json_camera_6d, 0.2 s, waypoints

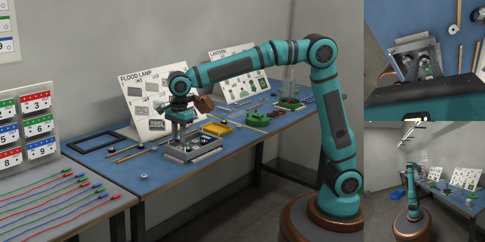R -13 69 1669, -1 93 36, -72 -25 65, 29. Base. Camera 730, 1 -93 -36
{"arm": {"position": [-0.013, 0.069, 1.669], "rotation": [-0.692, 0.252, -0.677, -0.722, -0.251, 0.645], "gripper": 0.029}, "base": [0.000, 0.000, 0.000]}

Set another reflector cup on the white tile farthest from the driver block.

{"arm": {"position": [-0.012, 0.078, 1.671], "rotation": [-0.692, 0.252, -0.677, -0.722, -0.250, 0.645], "gripper": 0.000}, "base": [0.000, 0.000, 0.000]}
